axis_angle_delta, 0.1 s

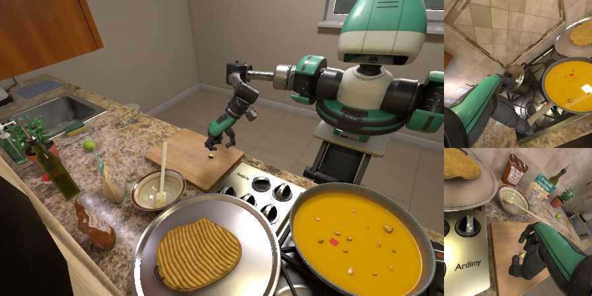R 483 -340 102, 0 0 -100, 79 -62 0, 18, tips 17 24 107, 17 70 108, 6 44 74, -10 40 66, -21 39 60. L 476 321 384, 0 0 -100, -100 0 0, 96, tips 15 12 123, 21 -106 124, 4 -106 125, -13 -107 122, -28 -104 102. Camera 988 107 644, -59 -52 -62, -61 79 -8

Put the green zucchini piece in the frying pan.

right position: -1.4 -5.3 -1.3; rotation: 0.00 0.01 -1.00 1.0; gripper: 1.8; thumb: 0.0 0.0 0.0; index: 0.0 0.0 0.0; middle: 0.0 0.0 -0.1; ring: 0.0 0.0 -0.1; little: 0.0 0.0 0.0
left position: 0.0 0.0 0.0
